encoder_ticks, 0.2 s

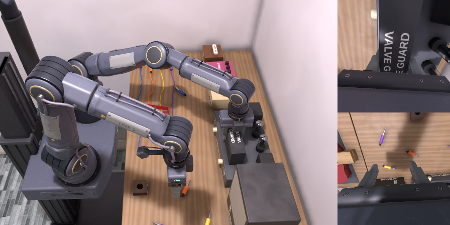R joints -56 18 -75 98 -2 71 -17, 400 -315 215, -1 0 -100, -1 100 0, 70. L joints -22 75 21 30 -37 88 -55, 620 -64 98, 0 0 -100, 100 1 0, 49. Torso joints 510. Base. Camera 375 -789 1050, 1 66 -75, 100 -3 -1
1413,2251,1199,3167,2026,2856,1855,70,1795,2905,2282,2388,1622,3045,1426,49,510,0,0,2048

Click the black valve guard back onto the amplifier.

1408,2249,1196,3167,2023,2858,1857,70,1795,2904,2280,2389,1623,3046,1427,39,509,0,0,2048
